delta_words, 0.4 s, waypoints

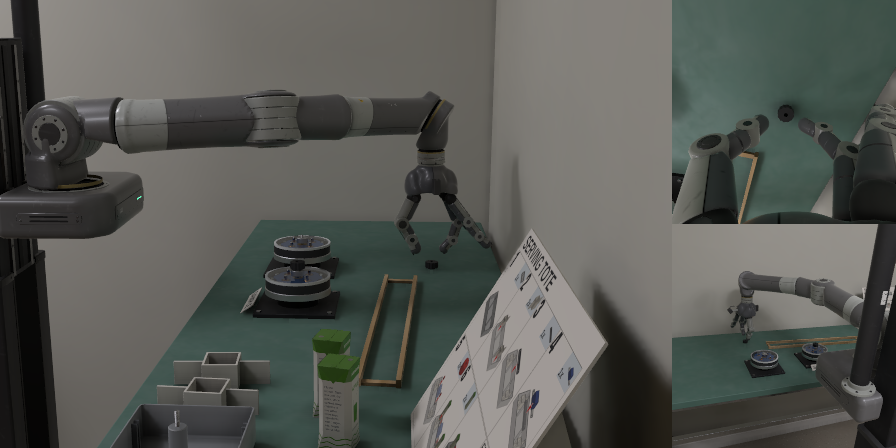R 203 462 1871, 1 100 1, 99 -1 10, 39, tips 0 -33 176, 30 116 164, 0 30 178, -30 116 165. Base. Camera 519, 0 22 98, 100 0 0

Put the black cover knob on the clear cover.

R right 3 down 7 near 1 ccw 2 open 1t500500500i500505495m500500500r500506494 B500500500
